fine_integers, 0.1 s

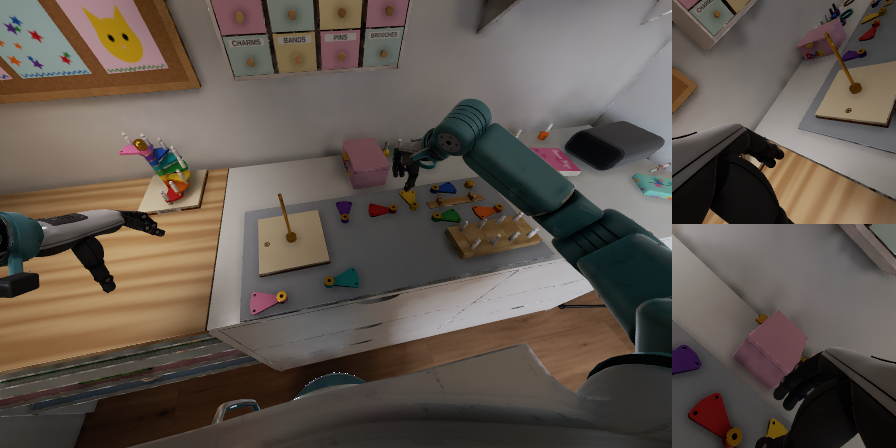R 544 -283 140, -1 0 -100, 100 -3 -1, 41, tips 15 19 124, 24 75 125, 7 74 125. L 416 304 171, 0 0 -100, -91 42 0, 96, tips 15 12 123, 21 -106 124, 4 -106 125. Base. Head -12 52. Camera 131 -16 538, 60 -13 -79, -21 -98 0
54438,-28340,13992,-22449,-21847,78,4090,1520,1866,12443,2359,7520,12536,652,7392,12529,41564,30357,17120,-16920,26465,63,9600,1522,1198,12310,2116,-10567,12424,410,-10621,12529,0,0,0,-2092,9061

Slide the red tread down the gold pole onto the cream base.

54861,-28341,9692,-23470,-20925,109,3374,1520,2066,12443,2359,7021,12536,652,6992,12529,41583,30353,17124,-16923,26464,62,9600,1522,1198,12310,2116,-10567,12424,410,-10621,12529,7,14,2,-2079,9053
